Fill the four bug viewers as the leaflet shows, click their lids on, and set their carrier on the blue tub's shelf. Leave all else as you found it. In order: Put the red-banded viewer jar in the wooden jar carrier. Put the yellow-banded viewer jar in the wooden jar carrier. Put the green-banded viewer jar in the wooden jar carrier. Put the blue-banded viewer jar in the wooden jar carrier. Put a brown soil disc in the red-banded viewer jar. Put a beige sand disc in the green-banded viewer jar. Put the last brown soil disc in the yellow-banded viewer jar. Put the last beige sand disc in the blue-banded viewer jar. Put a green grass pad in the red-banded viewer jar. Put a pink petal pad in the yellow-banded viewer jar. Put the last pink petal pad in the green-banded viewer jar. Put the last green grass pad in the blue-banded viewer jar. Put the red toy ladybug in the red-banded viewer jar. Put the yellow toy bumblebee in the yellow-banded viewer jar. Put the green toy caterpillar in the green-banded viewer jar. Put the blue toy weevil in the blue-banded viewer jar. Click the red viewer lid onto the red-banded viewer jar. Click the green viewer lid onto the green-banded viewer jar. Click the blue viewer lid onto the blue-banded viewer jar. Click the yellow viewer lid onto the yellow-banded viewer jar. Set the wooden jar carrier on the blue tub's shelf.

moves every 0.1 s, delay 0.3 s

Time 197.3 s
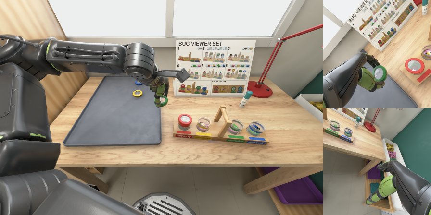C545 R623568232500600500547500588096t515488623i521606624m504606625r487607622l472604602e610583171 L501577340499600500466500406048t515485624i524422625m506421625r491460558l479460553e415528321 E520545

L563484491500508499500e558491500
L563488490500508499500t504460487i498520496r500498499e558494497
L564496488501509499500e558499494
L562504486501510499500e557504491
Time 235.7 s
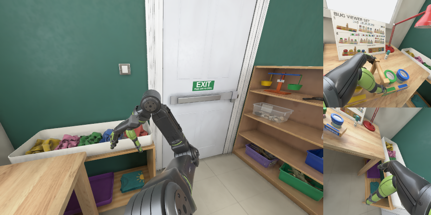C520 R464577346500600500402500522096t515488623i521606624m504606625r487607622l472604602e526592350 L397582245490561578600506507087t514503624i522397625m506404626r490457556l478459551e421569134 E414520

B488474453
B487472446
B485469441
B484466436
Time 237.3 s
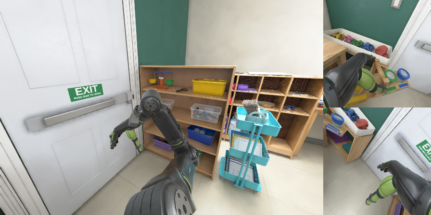C520 R464577346500600500402500522096t515488623i521606624m504606625r487607622l472604602e525592349 L397582245490561578600506507086t515502625i523398625m506404626r490457556l478459551e421569134 E414520

B480459423
B481460426
B482463430
B484465434
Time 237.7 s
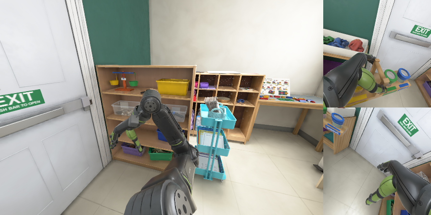C520 R464577346500600500402500522096t515488623i521606624m504606625r487607622l472604602e525592349 L397582245490562578600506507086t515502625i523398625m506404626r490457556l478459551e421569133 E414520

B485467438
B486470443
B487473450
B489476455
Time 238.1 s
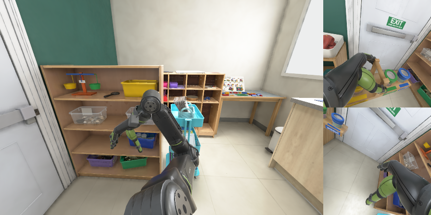C520 R463577346500600500402500522096t515488623i521606624m504606625r487607622l472604602e525592349 L397582245490562578600507507086t515502625i523398625m506404626r490457556l478459551e420569133 E414520

B491479461
B493482467
Lt505455496i500515503m499521498 B494486475
B496490481
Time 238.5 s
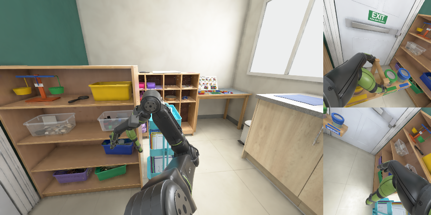C520 R463577346500600500402500522096t515488623i521606624m504606625r487607622l472604602e525592349 L397582244490562578600507507086t515502625i523398625m506404626r490457556l478459551e420569133 E414520

B497494488
hold
hold
hold
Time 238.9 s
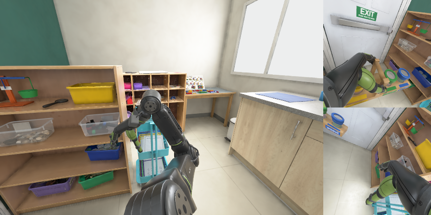C520 R463577346500600500402500522096t515488623i521606624m504606625r487607622l472604602e526592349 L397582244490562578600506507086t515502625i522398625m506404626r490457556l478459551e420569134 E414520

hold
hold
hold
hold
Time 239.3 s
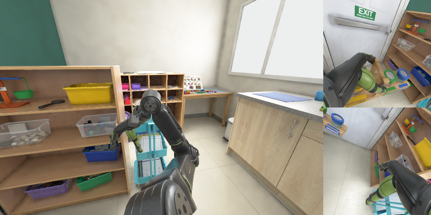C520 R463577346500600500402500522096t515488623i521606624m504606625r487607622l472604602e525592350 L397582245490561578600506507086t514502625i522398625m505404626r490457556l478459551e421569134 E414520

hold
B501500499
B505502494
B511504487
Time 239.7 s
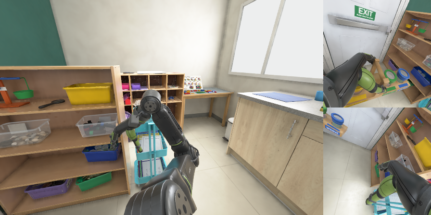C520 R464577346500600500402500522096t515488623i521606624m504606625r487607622l472604602e525592349 L397582245490561578600507507086t514502625i522398625m505404626r490457556l478459551e420569134 E414520

B517507479
B523509472
B529510465
B534512459
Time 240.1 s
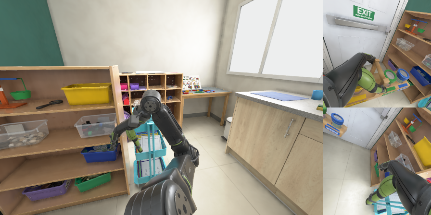C520 R463577346500600500402500522096t515488623i521606624m504606625r487607622l472604602e524592349 L397582245490561578600507507086t514502625i522398625m505404626r490457556l478459551e420569134 E414520

B539514452
B544515447
B549516441
B553518436
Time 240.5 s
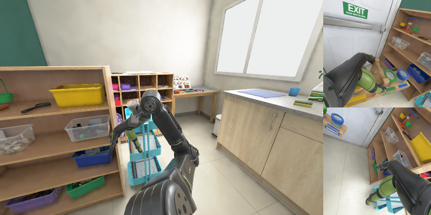C520 R463577346500600500402500522096t515488623i521606624m504606625r487607622l472604602e524592349 L397582245490561578600507507086t514502625i522398625m505404626r490457556l478459551e420569134 E414520

B557519431
B560520428
B563520425
B566521421
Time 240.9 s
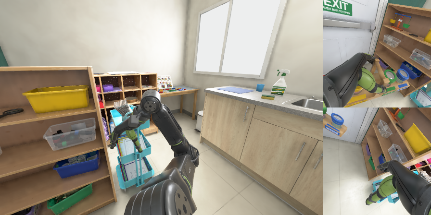C520 R463577346500600500402500522096t515488623i521606624m504606625r487607622l472604602e525592350 L397582245490561578600507507086t514502625i522398625m505404626r490457556l478459551e420569134 E414520

B567521419
Li501514503 B568521418
B568521418
B569522417
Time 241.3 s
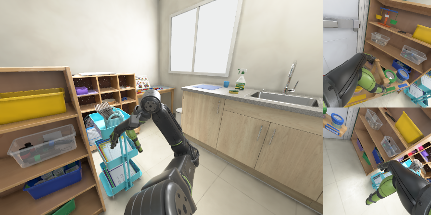C520 R463577346500600500402500522096t515488623i521606624m504606625r487607622l472604602e525592350 L397582245490561578600507507086t514502625i522398625m505404626r490457556l478459551e420569134 E414520

B568522418
B567521419
B566521421
B564520423
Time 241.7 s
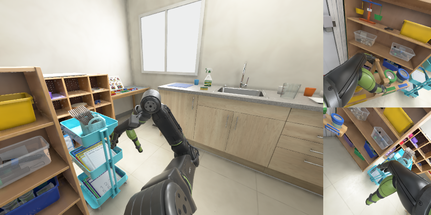C520 R463577346500600500402500522096t515488623i521606624m504606625r487607622l472604602e525592350 L397582245490561578600507507086t514502625i522398625m505403626r490457556l478459551e420569134 E414520

B562520426
B559519430
B555518434
B550517439
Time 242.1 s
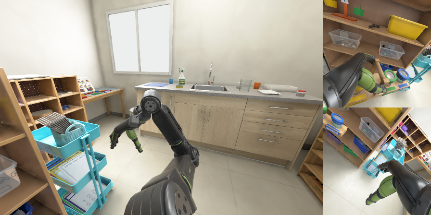C520 R464577346500600500402500522096t515488623i521606624m504606625r487607622l472604602e525592350 L397582245490561578600506507086t514502625i522398625m505403626r490457556l478459551e420569134 E414520

B545515445
B541514450
B536513456
B531511462
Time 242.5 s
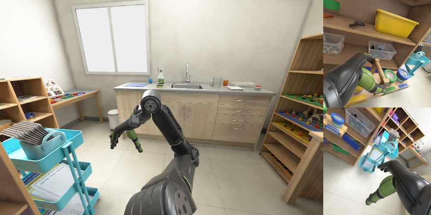C520 R464577346500600500402500522096t515488623i521606624m504606625r487607622l472604602e526592349 L397582245490561578600506507086t514502625i522398625m505403626r490457556l478459551e416569135 E414520

B525509470
B519507477
B513505484
B507503491
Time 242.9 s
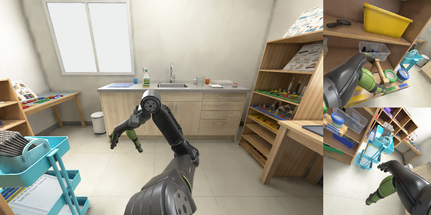C520 R464577346500600500402500522096t515488623i521606624m504606625r487607622l472604602e526592350 L398582245490561578600506507086t514502625i522398625m505403626r490457556l478459551e421569134 E414520

hold
hold
hold
hold
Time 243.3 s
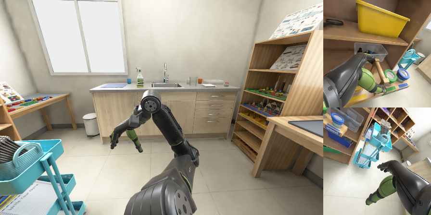C520 R464577346500600500402500522096t515488623i521606624m504606625r487607622l472604602e526592350 L398582245490561578600506507086t514502625i522398625m505403626r490457556l478459551e421569134 E414520

hold
R500500499 L500499498
R500504499e500505500 L500502499e500504500
R500509499e500511500 L501508499e500509500
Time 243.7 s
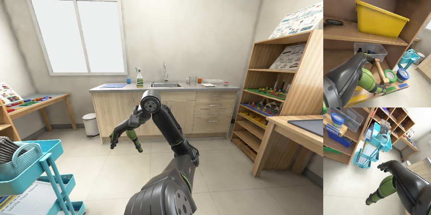C520 R463577346500600500402500522096t515488623i521606624m504606625r487607622l472604602e525592349 L397582245490562578600507507086t514502625i522398625m505403626r490457556l478459551e420569134 E414520

R500515499e500516500 L501514499e500515500
R500520499e501521499 L500518499e500519500
R501524499e502525497 L500523498e500523500
R501522499e502523498 L500521498t506454496e500521500
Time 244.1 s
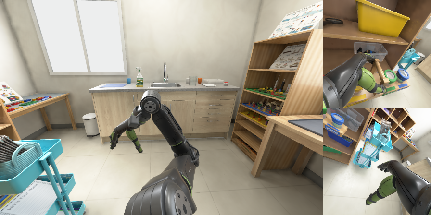C520 R463577346500600500402500522096t515488623i521606624m504606625r487607622l472604602e525593349 L397583245490561578600506507086t514502625i522398625m505403626r490457556l478459551e420569134 E414520

R500520499e501521499 L500519499e500520500
R500518499e500519500 L500516499e500518500
R500518499e500520500 L500517499e500518500
R500517499e499519501 L500516498e500517500
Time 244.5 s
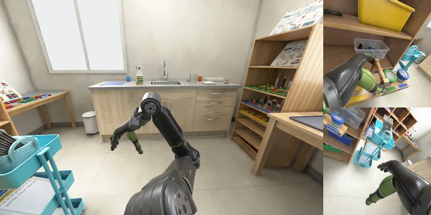C520 R464579346500600500402500522096t515488623i521606624m504606625r487607622l472604602e526594349 L397584245490562578600506507086t514502625i522398625m505403626r490457556l478459551e421570134 E414520

R500518499e500520501 L500517498e500518500
R500521499e501522499 L500519499e500521500
R500520499e500521499 L500519499e500520500
R499517500e500519500 L500516499e500517500
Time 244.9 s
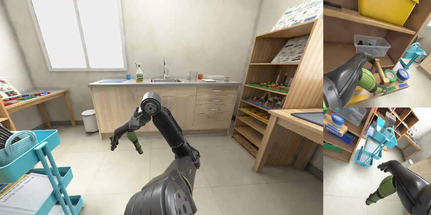C520 R464579346500600500402500522096t515488623i521606624m504606625r487607622l472604602e526594349 L397584245490561578600506507086t514502625i522398625m505403626r490457556l478459551e421570134 E414520

R500516500e500517501 L500514498e500515500
R500518499e500519501 L500516498e500517500
R500521499e500522500 L500519499e500520500
R500521499e500522500 L500520499e500521500
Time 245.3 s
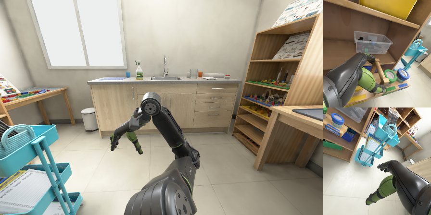C520 R464579346500600500402500522096t515488623i521606624m504606625r487607622l472604602e526595348 L397584245490561578600506507086t514502625i522398625m505403626r490457556l478459551e421572134 E414520

R500520499e500522500 L500520499e500521500
R500518499e499520501 L500517499e500519500
R500514499e497516503 L500513499e499515500
R500508499e497510503 L500506499e499509500
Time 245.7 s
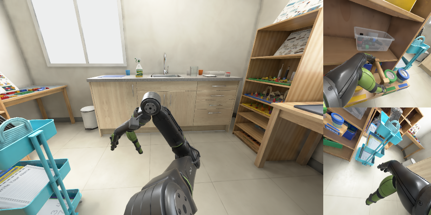C520 R464579346500600500402500522096t515488623i521606624m504606625r487607622l472604602e526594349 L397584245490561578600507507086t514502625i522398625m505403626r490457556l478459551e420570134 E414520

hold
hold
L500499498
hold
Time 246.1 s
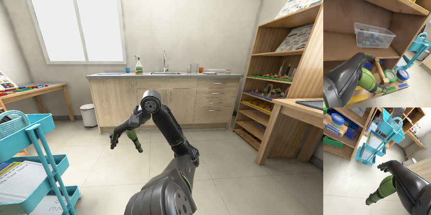C520 R464577346500600500402500522096t515488623i521606624m504606625r487607622l472604602e525592350 L397582245490562578600506507086t514502625i522398625m505403626r490457556l478459551e420569134 E414520

hold
E502501
E513503
E534507
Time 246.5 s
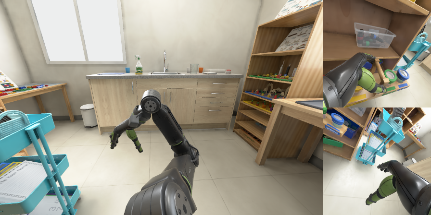C520 R464577346500600500402500522096t515488623i521606624m504606625r487607622l472604602e525592350 L397582245490561578600507507086t514502625i522398625m505403626r490457556l478459551e420569134 E414520

E562512
E590518
E616523
E638528
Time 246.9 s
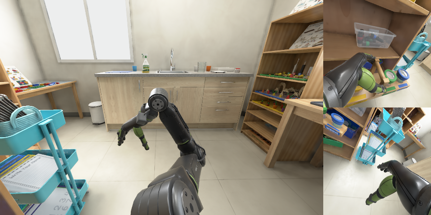C521 R474577349500600500405500530096t515488623i521606624m504606625r487607622l472604602e535592347 L399582253497561579600507499086t514502625i522398625m505403626r490457556l478459551e413569141 E419521

E655531
E665533
E670534
E668533
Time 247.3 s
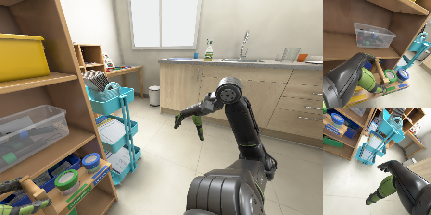C527 R536574346500600500431500573096t515488623i521606624m504606625r487607622l472604602e589590314 L425579299536561570587507451086t514502625i522398625m505403626r490457556l478459551e382566194 E448527

E660532
E646529
Lt507453495 E626525
E602520
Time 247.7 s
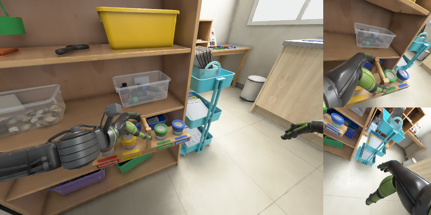C535 R606571291500600500498500600096t515488623i521606624m504606625r487607622l472604602e624586232 L492576331574561528531507405086t514502625i522398625m505403626r490457556l478459551e390563282 E490535

E574515
E544509
hold
hold
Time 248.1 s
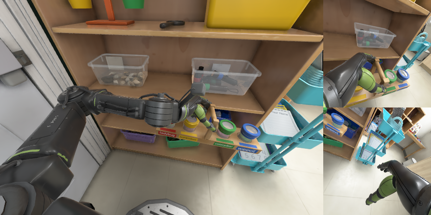C541 R623569233500600500546500589096t515488623i521606624m504606625r487607622l472604602e611584173 L542574323578561490482507402086t514502625i522398625m505403626r490457556l478459551e429561328 E519541

hold
hold
hold
hold
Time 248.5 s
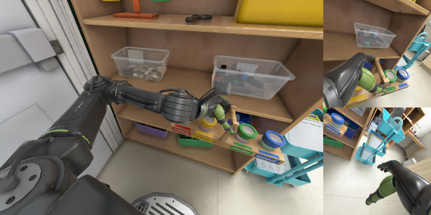C543 R622568214500600500559500581096t515488623i521606624m504606625r487607622l472604602e601584157 L556573315576561478467507406086t514502625i522397625m505403626r490457556l478459551e445560338 E528543

L497504503
L493512507
L489521511
L486526514t505454495
L482532516e472517491
L478535518e466515489
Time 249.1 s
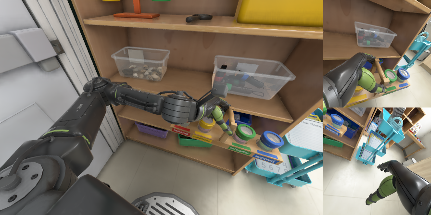C543 R622568214500600500559500581096t515488623i521606624m504606625r487607622l472604602e601584157 L554576316576562478467507406086t515502625i522397625m505403626r490457556l478459551e442562338 E528543

L476535519e466515486
L475535519501500500500e467512485
L474533520e468506485
L473532521e470505484
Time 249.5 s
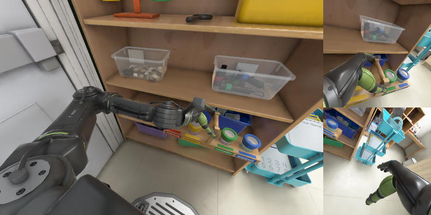C543 R622568214500600500559500581096t515488623i521606624m504606625r487607622l472604602e601584157 L547590323576561478467507406086t514502625i522397625m505403626r490457556l478459551e430570334 E528543

L472531522e472503484
L471531522500499500500e475503484
L471529523e478502485
L471527524e481501486
